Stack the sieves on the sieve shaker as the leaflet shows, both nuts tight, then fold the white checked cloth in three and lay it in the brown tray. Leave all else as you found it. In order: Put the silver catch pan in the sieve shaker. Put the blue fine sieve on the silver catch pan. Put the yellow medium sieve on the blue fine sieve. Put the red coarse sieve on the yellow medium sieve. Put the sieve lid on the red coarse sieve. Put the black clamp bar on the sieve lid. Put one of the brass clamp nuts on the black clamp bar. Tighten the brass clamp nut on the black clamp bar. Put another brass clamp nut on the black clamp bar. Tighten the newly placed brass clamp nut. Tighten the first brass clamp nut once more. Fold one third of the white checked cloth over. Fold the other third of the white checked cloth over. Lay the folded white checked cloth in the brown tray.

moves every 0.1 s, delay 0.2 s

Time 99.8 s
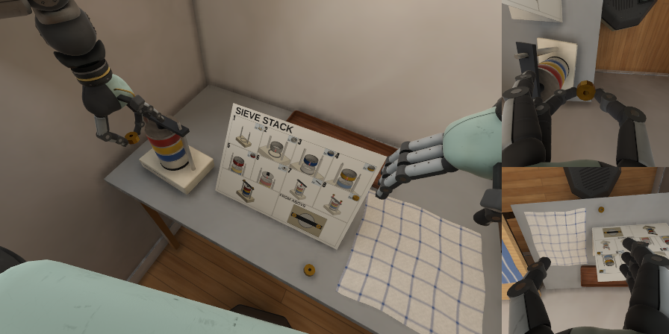C552 R571577294500600500411500546112t500435645i523564647m500564647r477564647e626496243 L432601353501600499456500410023t500522644i523420645m500481646r477422645e384522298

L483495540500468501500e520494520
L486498542500469501500e524495523
L488499542501470501500e527497525
L488499541501470501500e529500526
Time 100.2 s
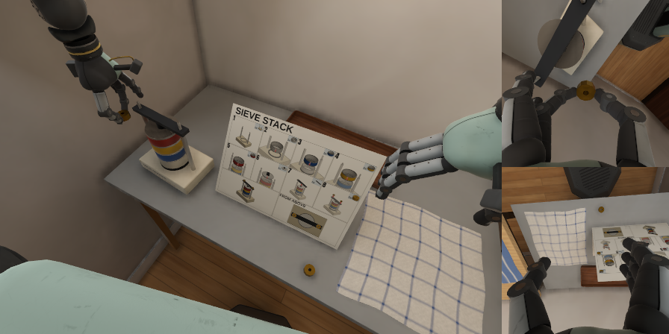C553 R571577294500600500411500546112t500435645i523564647m500564647r477564647e626495243 L424598368501600499500499400023t500522644i523420645m500481646r477422645e390518304

L489499537500473500500e530503526
L492500527501480500500
L496502516501488501500
L498501506
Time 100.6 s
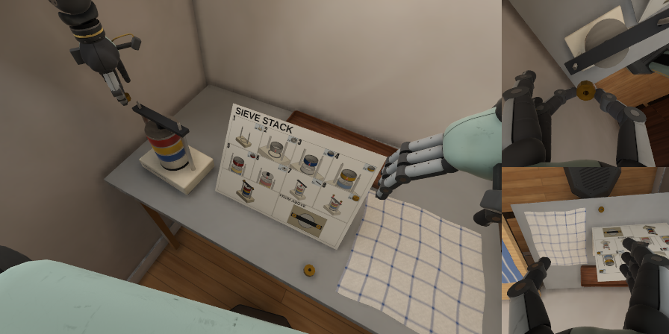C553 R571577294500600500411500546112t500435645i523564647m500564647r477564647e626496242 L418599388501600499546499411023t500522644i523420645m500481646r477422645e402518315

L499499500501499500500
hold
hold
L510505504
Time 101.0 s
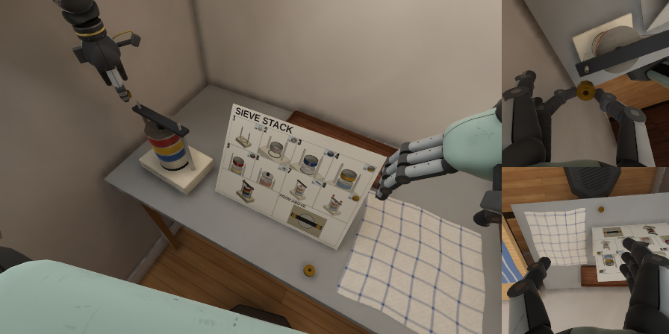C553 R571577294500600500411500546112t500435645i523564647m500564647r477564647e626496242 L417600391500600500553500415023t500522644i523420645m500481646r477422645e405519318

L517511508
L513511506500500501500
L505508502
L500507498
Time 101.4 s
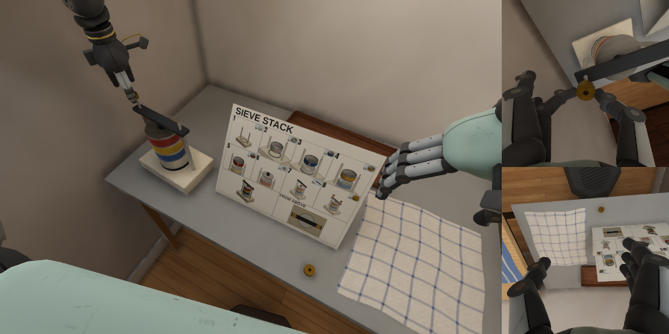C553 R571577294500600500411500546112t500435645i523564647m500564647r477564647e626496243 L421602393500600500553500415023t500522644i523420645m500481646r477422645e408521320

L499506497
L500505498
L500504499
L500502499
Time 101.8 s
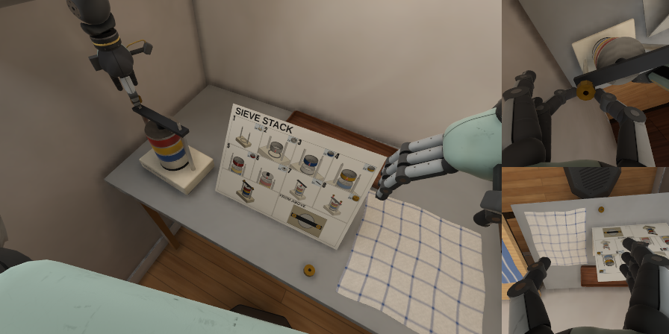C553 R571577294500600500411500546112t500435645i523564647m500564647r477564647e626496242 L422606393500600500553500415023t500522644i523420645m500481646r477422645e408522321

hold
hold
hold
hold
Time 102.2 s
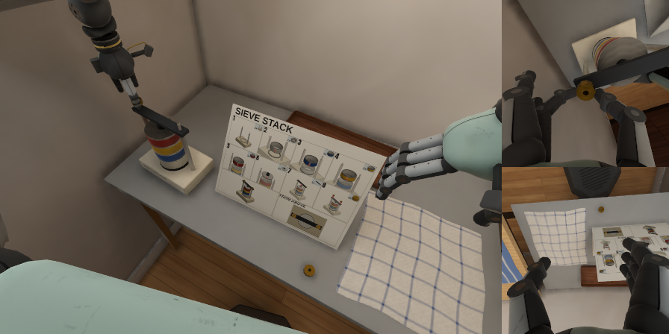C553 R571577294500600500411500546112t500435645i523564647m500564647r477564647e626496242 L422607393500600500553500415023t500522644i523420645m500481646r477422645e408523321

L501502498
L501505498
L500506499
L500505499
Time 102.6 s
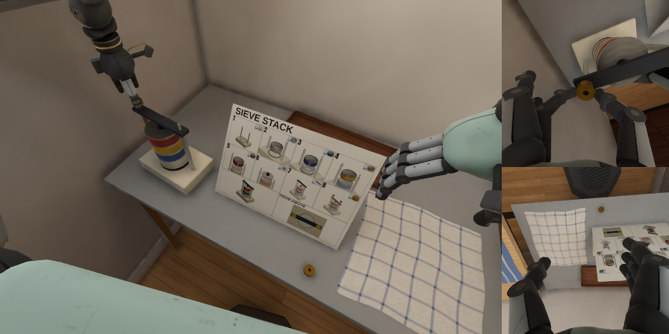C553 R571577294500600500411500546112t500435645i523564647m500564647r477564647e626496242 L422608393500600500553500415023t500522644i523420645m500481646r477422645e407523321

hold
L500500498
hold
hold
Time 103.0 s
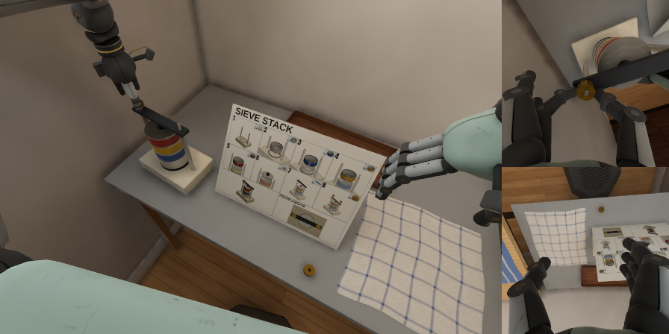C553 R571577294500600500411500546112t500435645i523564647m500564647r477564647e626496242 L422610394500600500553500415023t500522644i523420645m500482646r477422645e407525321

L500500499500524500500
L500499500500548500500e509491501
L500499500500556500500
L501499500500558500500e507499503
L501498500500558500500
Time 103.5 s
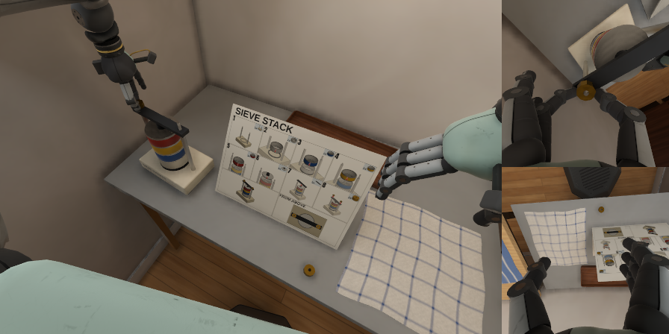C553 R571577294500600500411500546112t500435645i523564647m500564647r477564647e626496242 L422610394500600500521500402023t500522644i523420645m500482646r477422645e408523321

L501498500500558500500e504504504
L502498500501556500500
L502498500501556500500e503502503
L502498499500558500500e505503504
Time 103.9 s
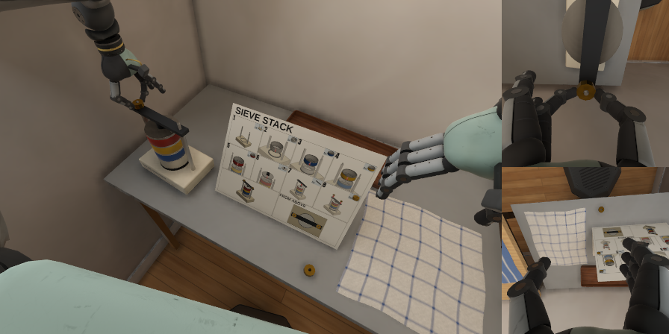C553 R571577294500600500411500546112t500435645i523564647m500564647r477564647e626495242 L422610394500600500439500421023t500522644i523420645m500482646r477422645e410522322

L502499499500557500500
L503499499501557500500e504500503
L503498498501557500500e502502502
L502498498500558500500
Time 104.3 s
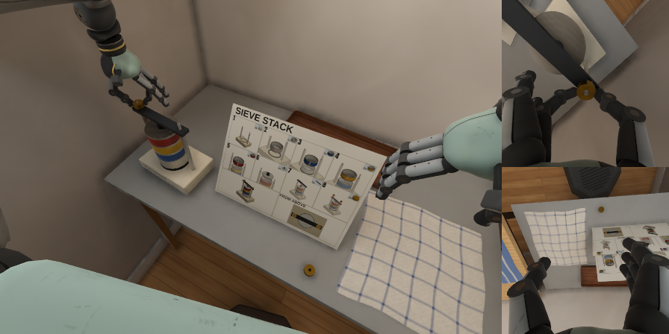C553 R571577294500600500411500546112t500435645i523564647m500564647r477564647e626495242 L423610395500600500401500483023t500522644i523420645m500482646r477422645e410522322

L502498498500556500500e503501502
L502498497501556500500
L501499497501558500500e500500500
L501498497501558500500e501501501
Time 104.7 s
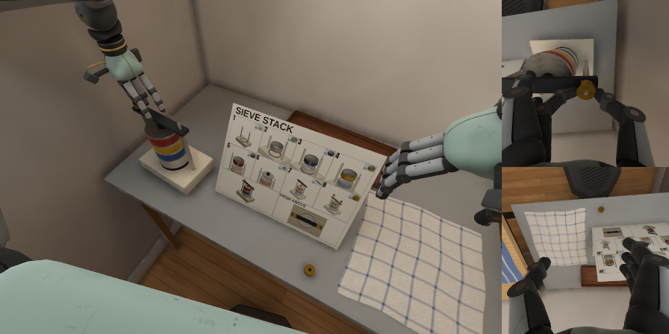C553 R571577294500600500411500546112t500435645i523564647m500564647r477564647e626495242 L423610394500600500430500571022t500522644i523420645m500482646r477422645e410522322

L501498497500557500500e501502501
L501498497500557500500e500502500
L500499497501556500500
L500498497501556500500e500500500
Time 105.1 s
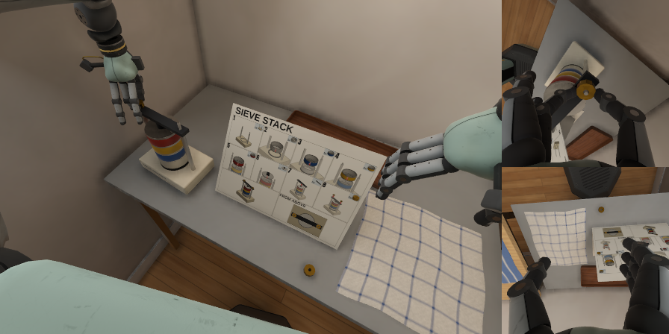C553 R571577294500600500411500546112t500435645i523564647m500564647r477564647e626495242 L424610394500600500509500600022t500522644i523420645m500482646r477422645e409522321

L500498497501557500500
L499499498500557500500e502500501
L499498498501557500500t500489496m500516494
L499499499501557500500t500496499m500506499e503499501
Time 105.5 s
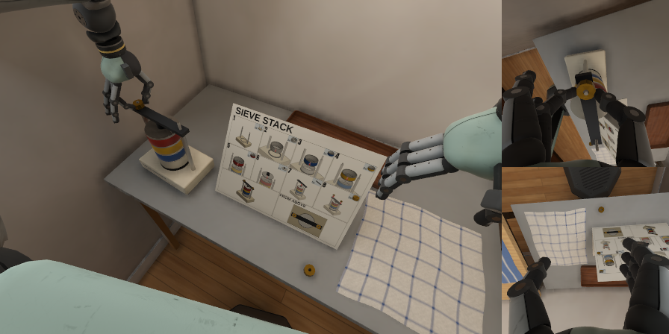C553 R571577294500600500411500546112t500435645i523564647m500564647r477564647e626495242 L423610393500600500581500559022t500521644i523420645m500481646r477422645e408521321

L499499499500550500500t500501500m500500501
L500499500500509500500m500500499
L501499502500466500500t500501500m500500499
L500499501500446500500t500501500m500500499
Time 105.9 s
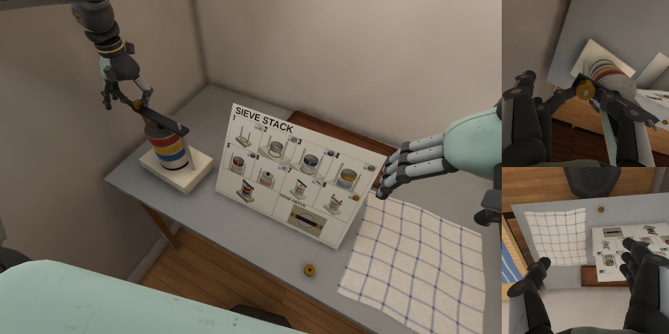C553 R571577294500600500411500546112t500435645i523564647m500564647r477564647e626495242 L422610393500600500598500481025t500522644i523420645m500480647r477422645e409520321

L500499499500442500500t500503500m500498500
L500499498500443500500t500504500m500497500
L500499498500442500500t500504500e500507503
L501499498499443500500t500502500i500493496m500498500r500492496
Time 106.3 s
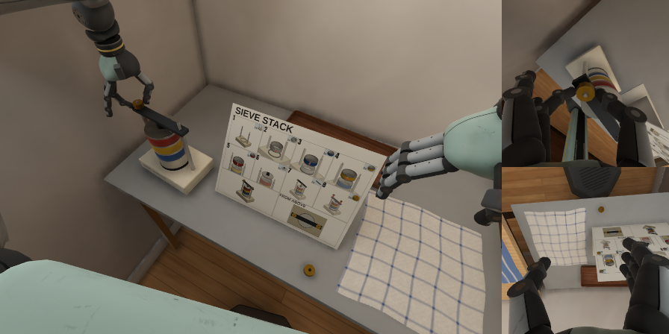C553 R571577294500600500411500546112t500435645i523564647m500564647r477564647e626495242 L422610394500600500589500545029t500524645i523420645m500478646r477422645e408524321

L502499498499443500500i500487492m500498500r500486492
L501499498500442500500i500486492r500483490e501506504
L501499499500442500500i500487491r500487491e502499501
L501499499500443500500i500489492r500489492
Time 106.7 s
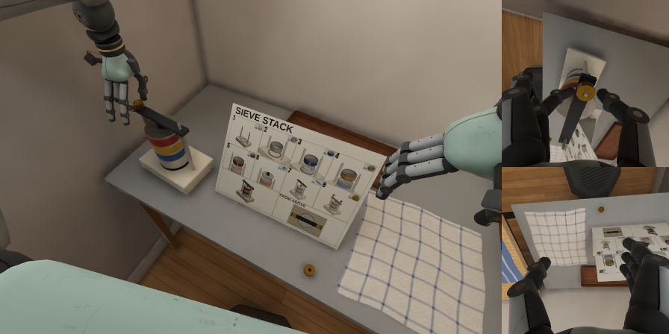C553 R571577294500600500411500546112t500435645i523564647m500564647r477564647e626495242 L423610394500600500523500597034t500527645i523414641m500475646r477415642e407527322

L501499498500442500500r500493494e504499502
L501499498500442500500i500495496r500495496
L502498499500443500500e505499503
L500499500499443500500r500497497
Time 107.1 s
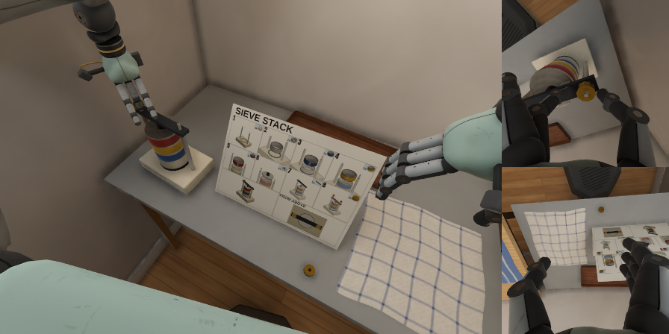C553 R571577294500600500411500546112t500435645i523564647m500564647r477564647e626496242 L423610394500600500449500586035t500527645i523401632m500474646r477401632e406527322

L500498500500442500500r500498498e505500504
L500500499500442500500
L501499499500443500500r500497497e503501502
L500499498500443500500r500497497e504499502
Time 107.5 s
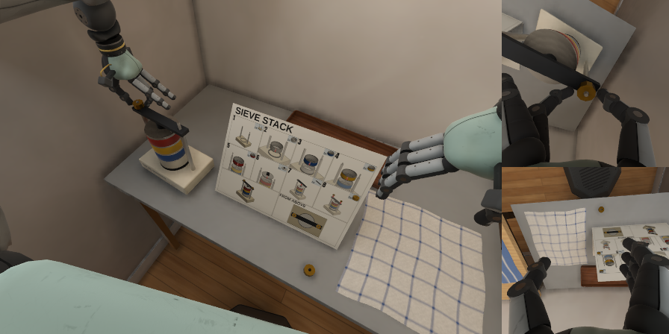C553 R571577294500600500411500546112t500435645i523564647m500564647r477564647e626495242 L423610394500600500401500516035t500527645i523398629m500474646r477399630e407527322

L500498499500443500500e504498501
L500499499500442500500
L500499499500443500500e503501502
L499500498500443500500e503499502
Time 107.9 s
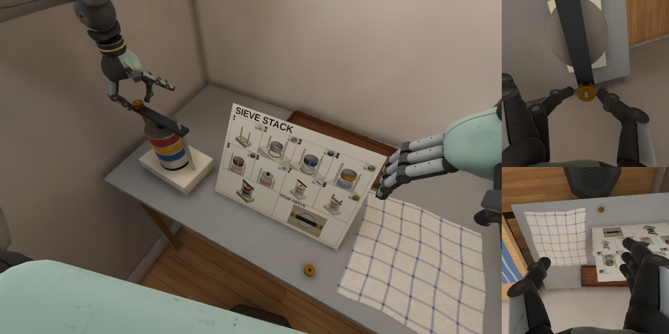C553 R571577294500600500411500546112t500435645i523564647m500564647r477564647e626495242 L423610394500600500431500427035t500527645i523398629m500474646r477399631e407527322

L500498498500442500500t500499500m500501500r500498498
L500499498500442500500t500496500m500504500e501504502
L499499498500447500500
L500498499500467500500t500496500m500504500
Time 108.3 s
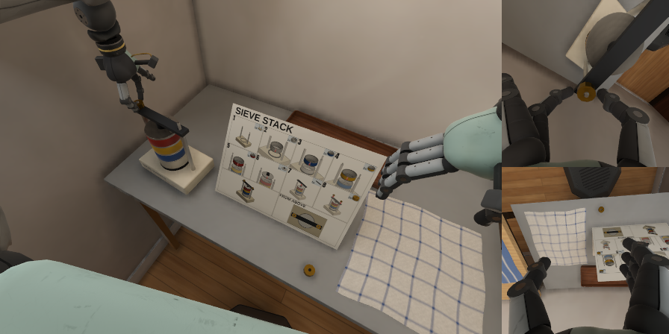C553 R571577294500600500411500546112t500435645i523564647m500564647r477564647e626495242 L423610394500600500512500401035t500527645i523398629m500474646r477399631e407528323

L500499499500487500500t500496500m500504500
Lt500498499m500503499r500498498
Lt500493498i500502502m500509497r500500499
L501499499500505500500t500487496i500505504m500517493r500503502
